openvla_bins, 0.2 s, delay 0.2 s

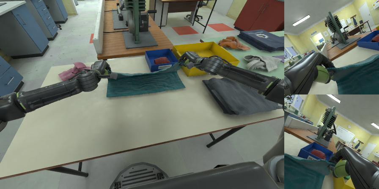R 240 -192 693, -26 18 95, -13 -98 14, 0, tips 16 42 123, 22 56 126, 4 54 123, -12 50 122, -28 52 109. L -193 -128 644, 10 14 99, 12 98 -15, 0, tips 16 -43 122, 21 -58 126, 4 -57 125, -12 -53 122, -28 -54 109. Base. Head -10 50. Camera 523, 0 -64 -77

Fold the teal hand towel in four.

130 144 127 139 127 129 0 128 128 128 128 128 128 128 128 128 128 128 128 128 128 128 130 143 126 139 128 128 0 128 128 128 128 128 128 128 128 128 128 128 128 128 128 128 128 128 128 128 128
